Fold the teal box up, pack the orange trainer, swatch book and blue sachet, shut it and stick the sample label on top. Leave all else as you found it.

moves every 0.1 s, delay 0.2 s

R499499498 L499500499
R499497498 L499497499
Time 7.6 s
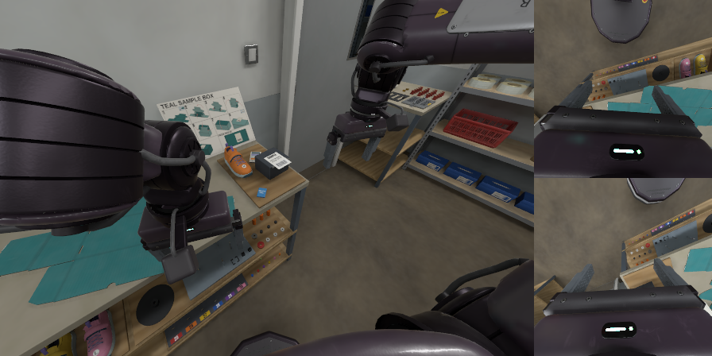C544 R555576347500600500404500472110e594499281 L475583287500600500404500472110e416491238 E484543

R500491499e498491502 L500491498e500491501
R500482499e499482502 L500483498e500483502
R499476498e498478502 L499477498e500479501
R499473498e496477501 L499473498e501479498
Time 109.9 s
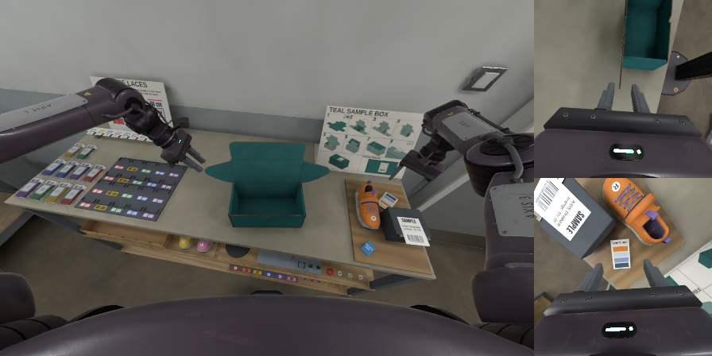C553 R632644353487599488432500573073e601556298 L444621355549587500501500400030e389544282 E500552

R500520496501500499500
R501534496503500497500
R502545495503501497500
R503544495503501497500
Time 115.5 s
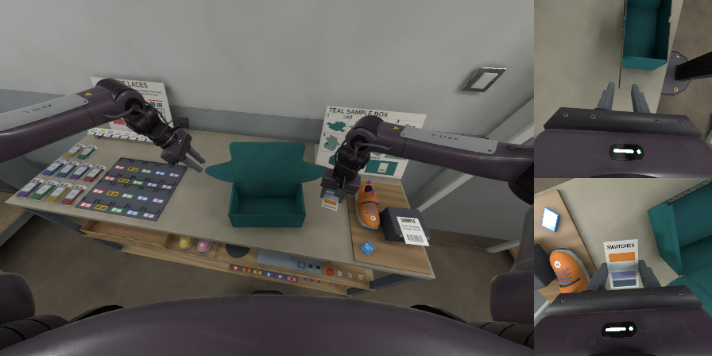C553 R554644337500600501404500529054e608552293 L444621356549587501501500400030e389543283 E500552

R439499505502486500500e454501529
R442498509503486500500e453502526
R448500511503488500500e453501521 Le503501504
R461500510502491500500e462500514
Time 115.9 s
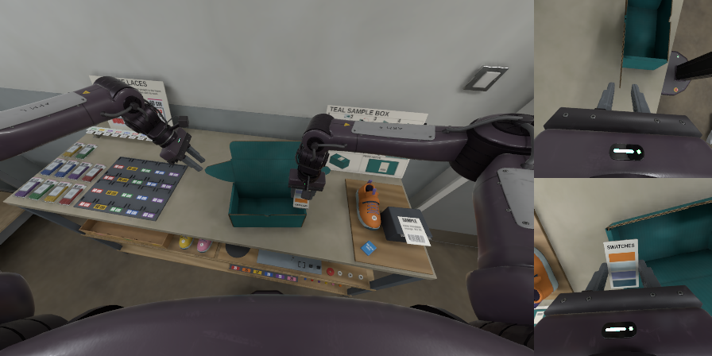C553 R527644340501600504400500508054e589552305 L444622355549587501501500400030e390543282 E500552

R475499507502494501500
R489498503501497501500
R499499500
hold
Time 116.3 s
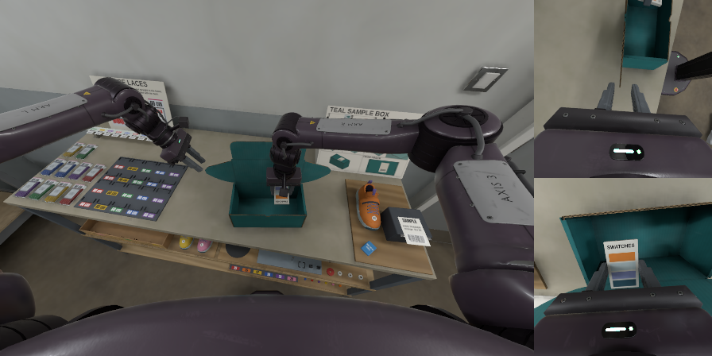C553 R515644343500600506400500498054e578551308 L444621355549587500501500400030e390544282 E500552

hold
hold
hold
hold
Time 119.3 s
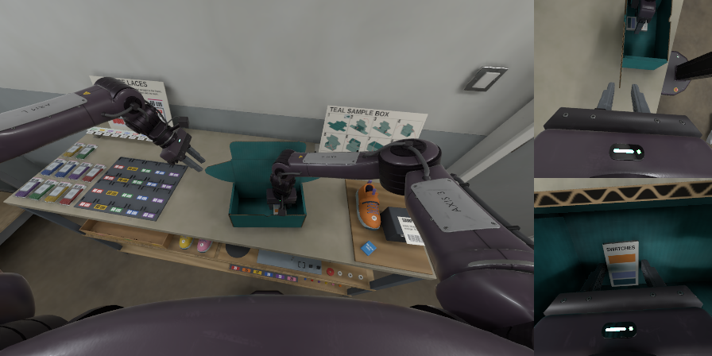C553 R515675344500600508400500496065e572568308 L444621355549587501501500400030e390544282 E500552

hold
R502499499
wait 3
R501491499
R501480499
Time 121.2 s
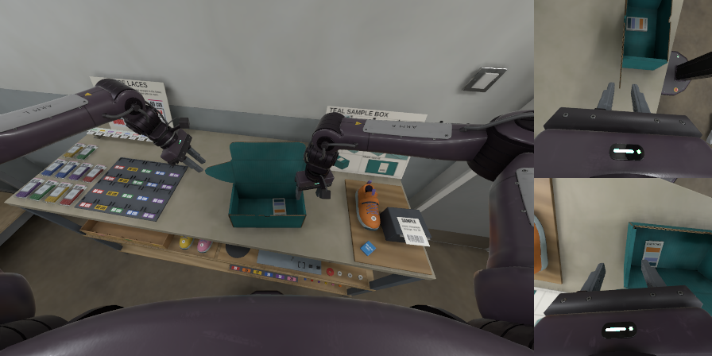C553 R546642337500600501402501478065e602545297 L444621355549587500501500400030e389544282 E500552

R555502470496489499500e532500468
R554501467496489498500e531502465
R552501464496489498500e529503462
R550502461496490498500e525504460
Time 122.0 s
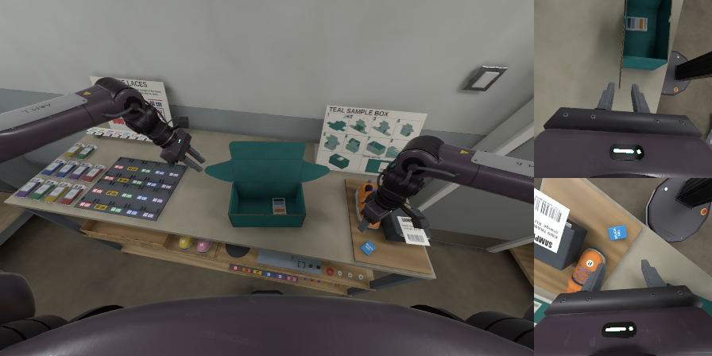C553 R591643308506599491415500447065e629547261 L444621356549587501501500400030e389544283 E500552

R509499490499498499500
hold
hold
hold
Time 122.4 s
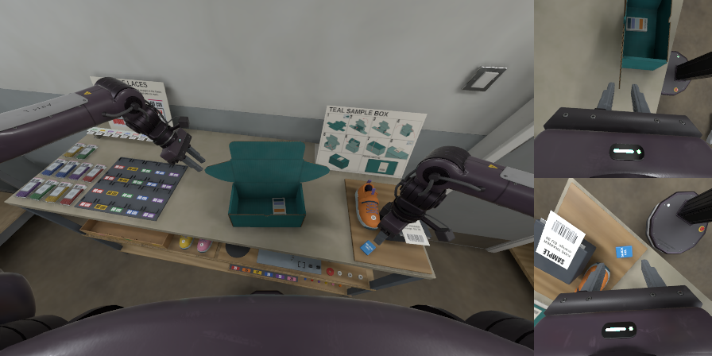C553 R596643303508599489418500443065e631549255 L444621356549587501501500400030e389544283 E500552

hold
hold
R499500498
hold
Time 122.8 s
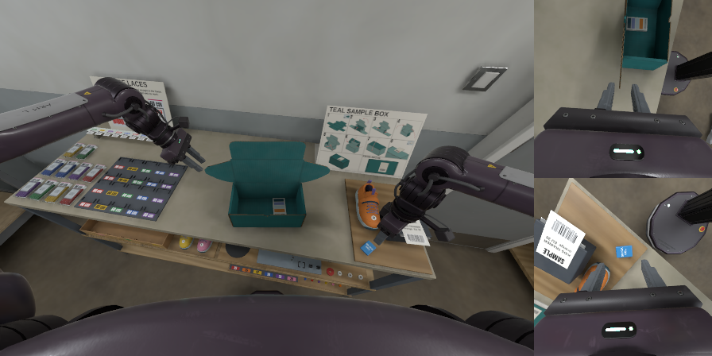C553 R596643303508599489418500443065e631549255 L444621356549587500501500400030e389544283 E500552

hold
hold
R500508498
R500520498500499500500
R500534498
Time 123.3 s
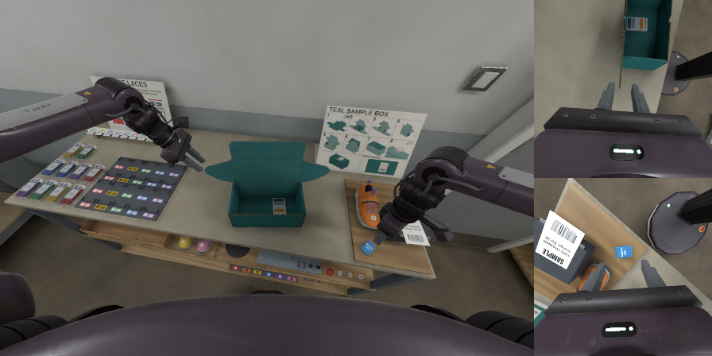C553 R596645302508599489418500443065e631550256 L444621356549587501501500400030e389544283 E500552

R500544498
R500544498e494514517 Le502501503
R500537498e495517512
R500528497
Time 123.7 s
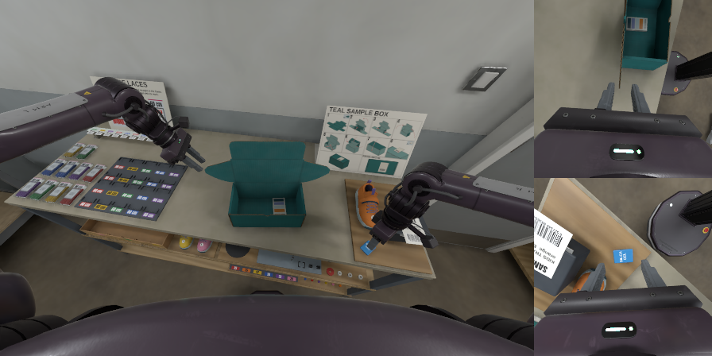C553 R596661302508599488418500443065e629553262 L444621356549587501501500400030e389544283 E500552

R500518498
R499510499
R499506499500500500500
R500503500
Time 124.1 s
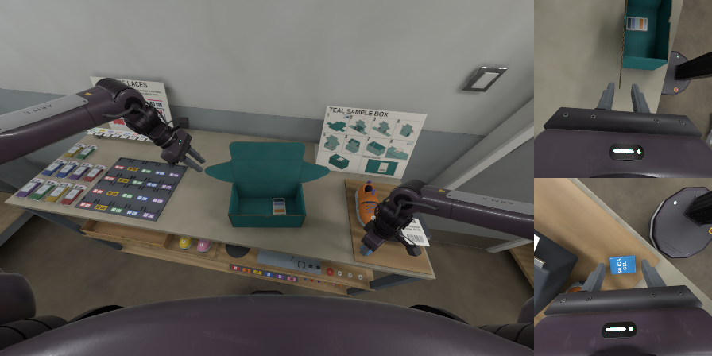C553 R596672302508599489418500443065e628558265 L444621356549587501501500400030e389544283 E500552

hold
hold
R500499499500500500497
hold
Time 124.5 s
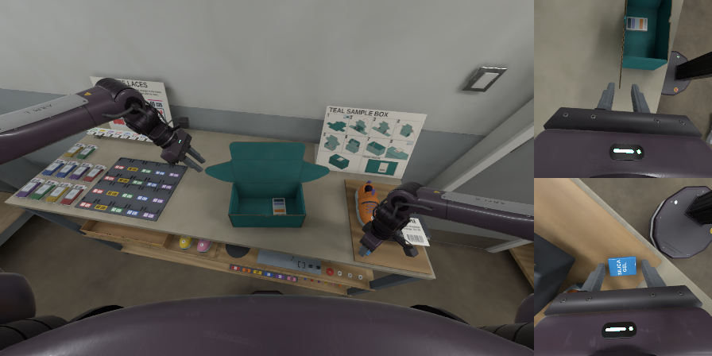C553 R596674302508599488418500443065e628558266 L444621356549587500501500400030e389544283 E500552

hold
hold
R499499499500500500497
hold
R500499499500500500497
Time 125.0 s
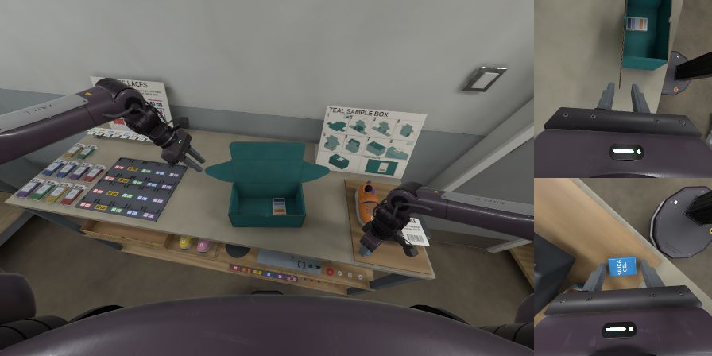C553 R596674302508599488418500443059e628558266 L444621356549587501501500400030e389544283 E500552

hold
R500499499501500500497
hold
R500500498500500500497
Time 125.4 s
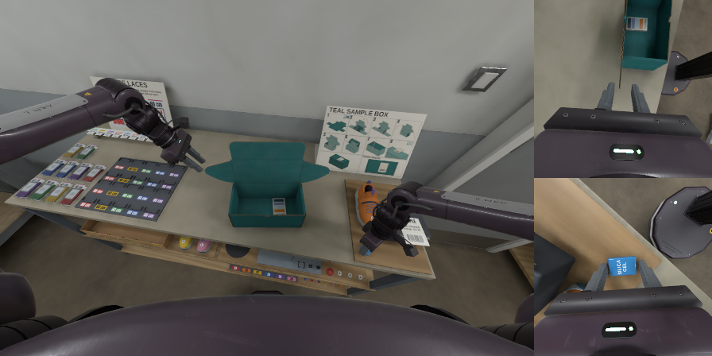C553 R596674302508599489418500443053e628558266 L444621356549587500501500400030e389544283 E500552

hold
R500499499500500500497
hold
R499499499500500500497
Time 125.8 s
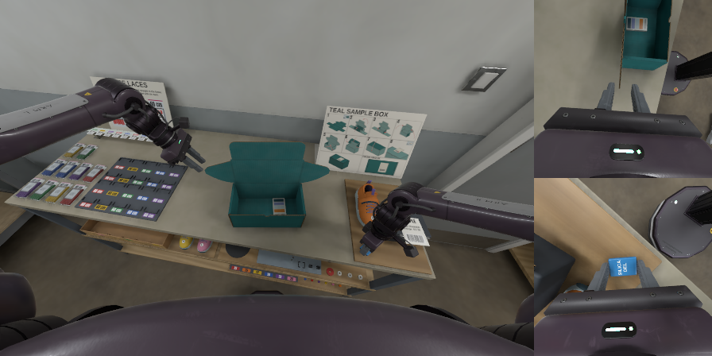C553 R596674302508599489418500443049e628558266 L444621356549587501501500400030e389544283 E500552

hold
hold
hold
R500494499
R500487499
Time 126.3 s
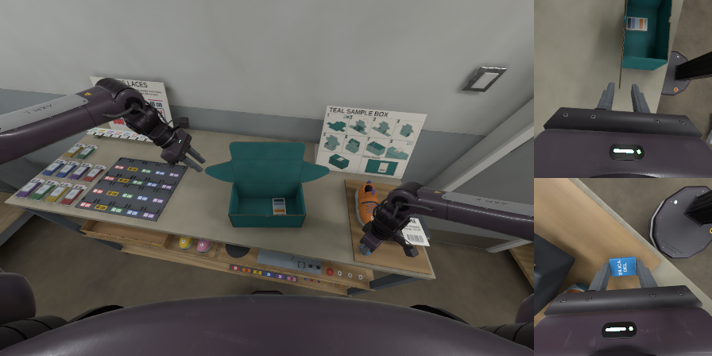C553 R596674302508599489418500443048e628558266 L444621356549587501501500400030e389544283 E500552

R500475499
R500462499
R499453500
R496450502500501500500
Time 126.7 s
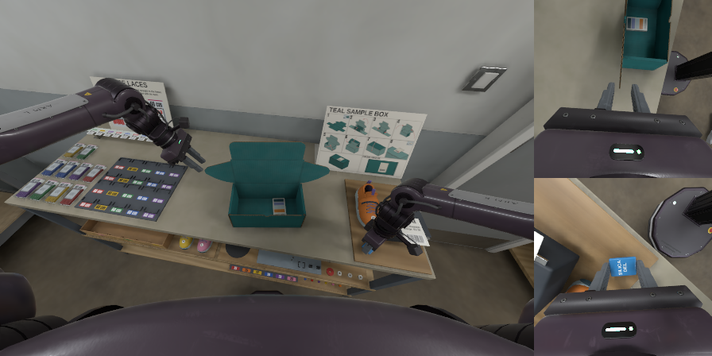C553 R596665302508599489418500443048e630555260 L444621356549587500501500400030e389544283 E500552

R486458510500504500500
R474471520499507500500e489488532 Le503501503
R459485530499510500500e479483552
R449495535500512500500e468479561
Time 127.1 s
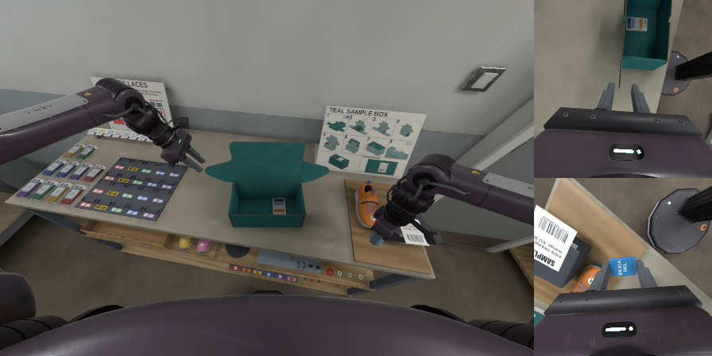C553 R591646306507599489416500446048e629551263 L444621356549587501501500400030e389545284 E500552

R443499532500513500500e460486560
R440499528500513500500e457491553
R438499521500513500500e454492547
R437498517500512500500e453498541
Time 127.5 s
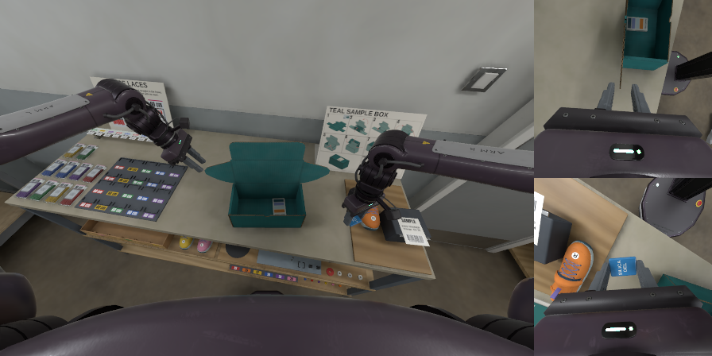C553 R569644319506599487407500463048e613544287 L444621355549587500501500400030e389544282 E500552

R435499513501512501500e455505534
R435500510501512501500e454507529
R437500506500511500500e453507525
R441500501500510500500
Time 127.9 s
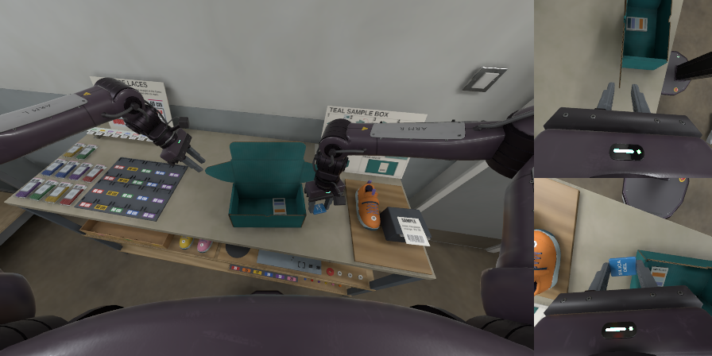C553 R540644327503599486402500481048e593545303 L444621355549587501501500400030e389545283 E500552

R455499499501507501500
R471499498501504501500
R487499498500502501500
hold
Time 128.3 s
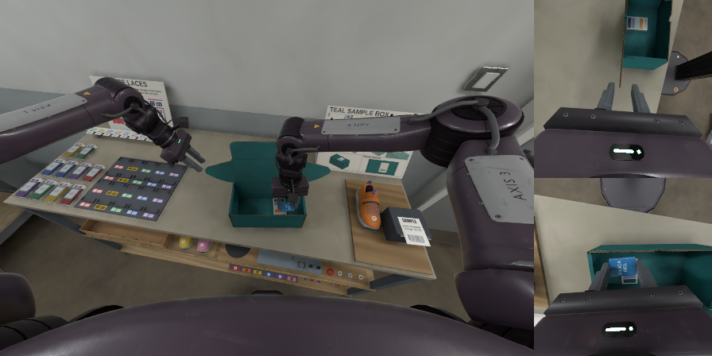C553 R517644328501599486400501494048e578547308 L444621355549587500501500400030e390544282 E500552

hold
hold
hold
hold
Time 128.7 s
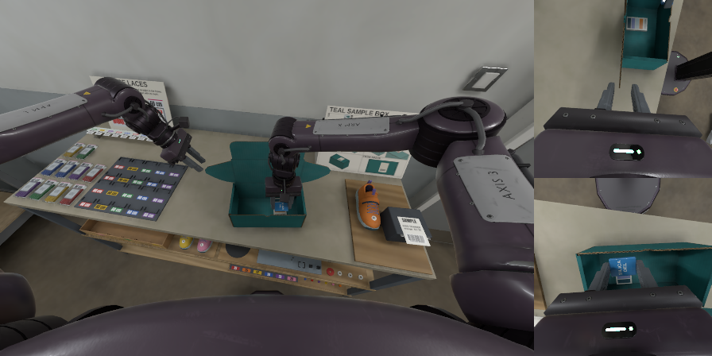C553 R515644328501599486400500495048e577548309 L444621355549587501501500400030e390544282 E500552

hold
R502499499
hold
hold
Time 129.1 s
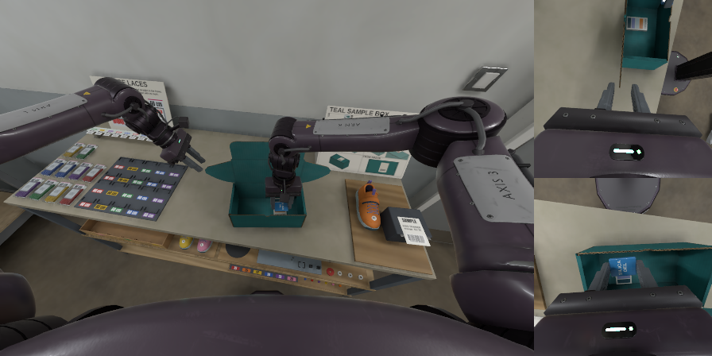C553 R515644328501599486400500495048e577548309 L444621355549587501501500400030e390544282 E500552

R501500499
hold
R501505499
R501514499501501500500
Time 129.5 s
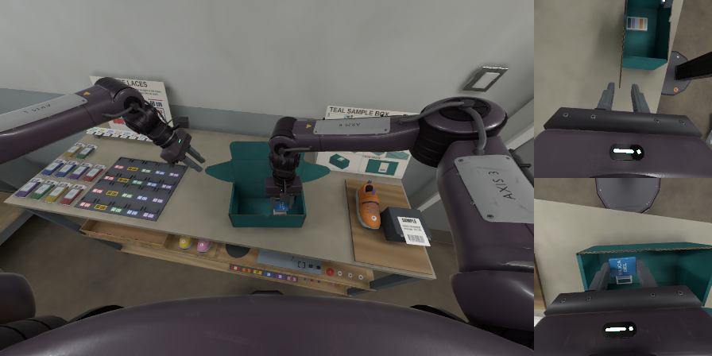C553 R515644328501599486400500495048e577548309 L444621355549587500501500400030e390544282 E500552

R502526499
R502539499500501500500e490521503
R502544499500501500500e488523502
R501542499e488525501
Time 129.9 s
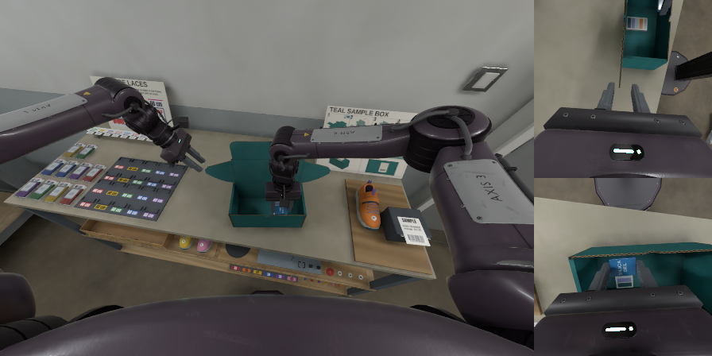C553 R515655328501599486400500496048e575554309 L444621355549587501501500400030e390544283 E500552

R501536499501501500500e491521499
R501527498e490516500
R501517499
R501511499
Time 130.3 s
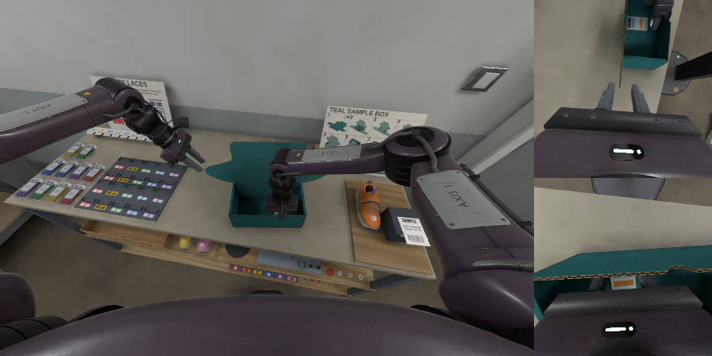C553 R515672328501599486400501498048e571563309 L444621355549587501501500400030e390544282 E500552

R501507499500500500511
R501502499 L501499499
hold
hold
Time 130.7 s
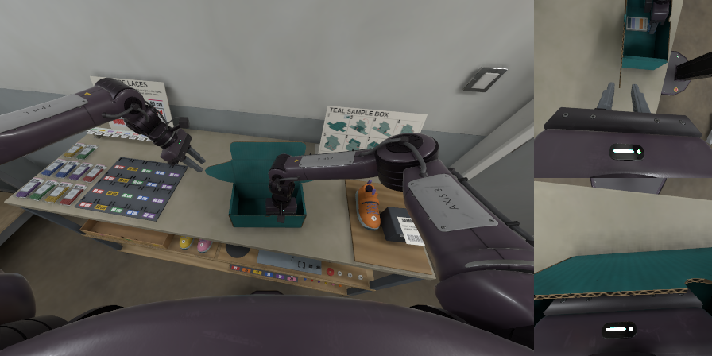C553 R515676328501599486400501498048e570565309 L444621355549587501501500400030e390544283 E500552

hold
hold
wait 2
R501491499
R501480499
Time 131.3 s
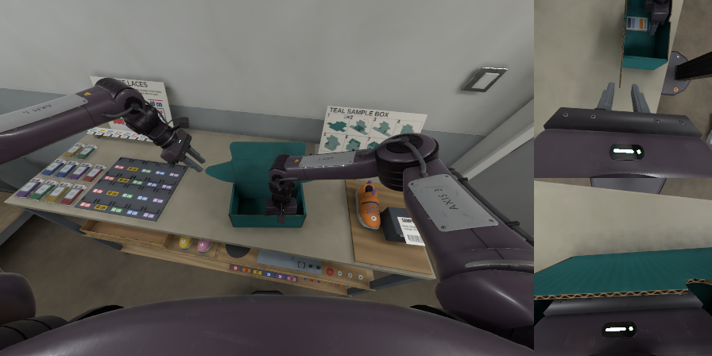C553 R515676328501599486400501498059e570565309 L444621355549587500501500400030e390544283 E500552

R501465499
R501454498e510475500
R502448498e509470500
R505448499500500500535e511471498
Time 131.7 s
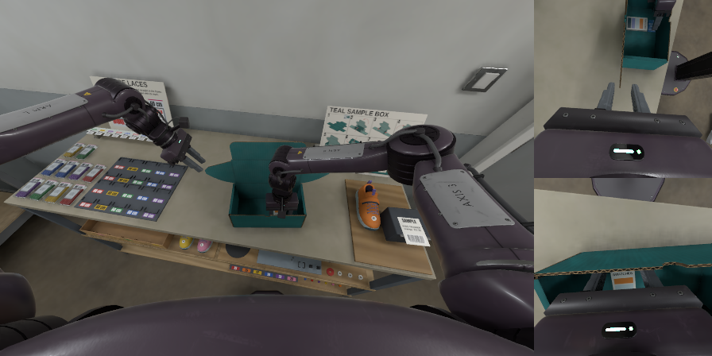C553 R515661328501599487400501498059e574557309 L444621355549587500501500400030e390544282 E500552

R516457502501501500500e519476495
R530469505501502500500e526481491
R546481508501503500500
R558491507502503500500
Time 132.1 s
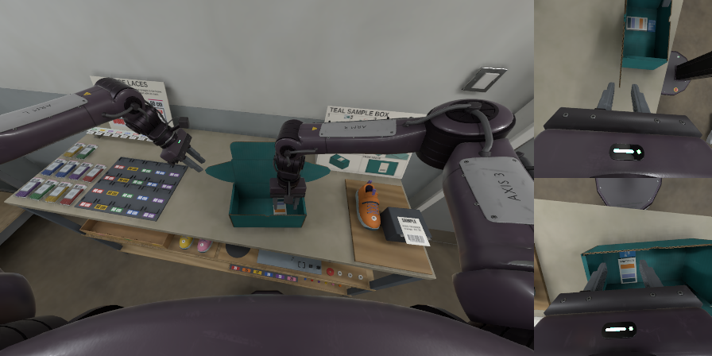C553 R522642329500599488400500499066e584546307 L444621355549587501501500400030e390544283 E500552

R563494506503503500500
R565495505503503500500e540495474
R564496504503503500500e536494472
R563496505502503499500
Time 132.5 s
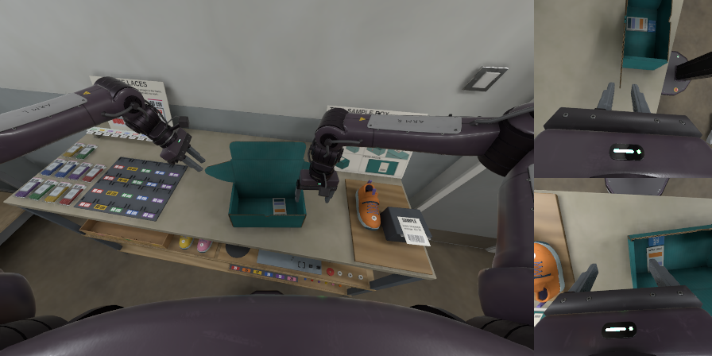C553 R548639333500600492400500504094e603543296 L444621355549587500501500400030e389544282 E500552

R561496509502504499500
R559495515503503499500
R558496521503503499500
R555496524502503500500e503499496
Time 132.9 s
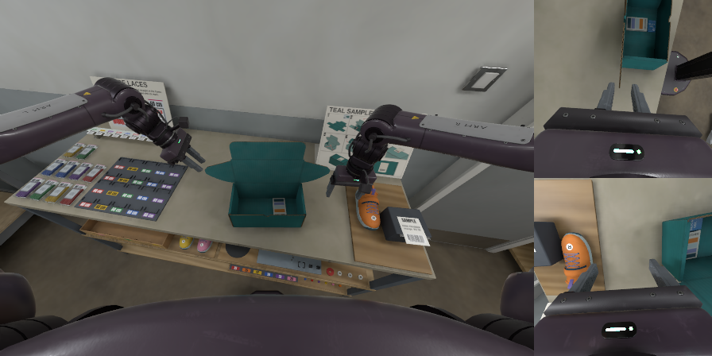C553 R576637338500600496400500509094e616543284 L444621356549587501501500400030e389544283 E500552

R554496516502503499500e504497494
R551496507503503499500e507499490
R540496499
R527497496501501499500
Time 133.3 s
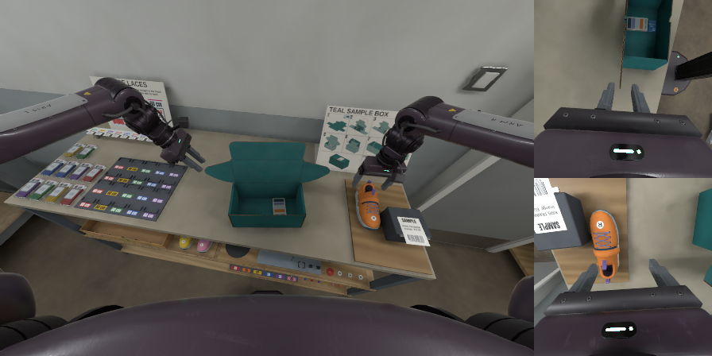C553 R600636346500600499401500513094e620542278 L444621355549587500501500400030e389544282 E500552

R513499496
R503499498
hold
hold
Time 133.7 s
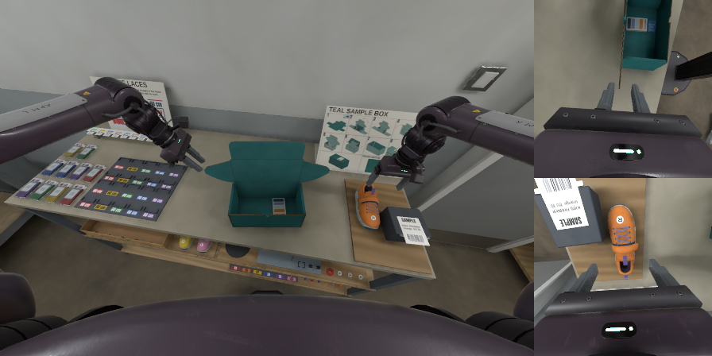C553 R607635345500600500401500514094e622543276 L444621356549587501501500400030e389544283 E500552

hold
hold
hold
R499499498
hold
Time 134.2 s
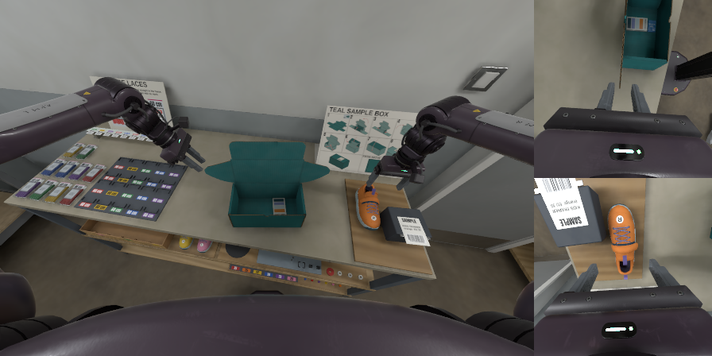C553 R607635345501600500401501514094e622543276 L444621355549587501501500400030e389544283 E500552

R499499499
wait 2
R499509498
R499521498
R499534498
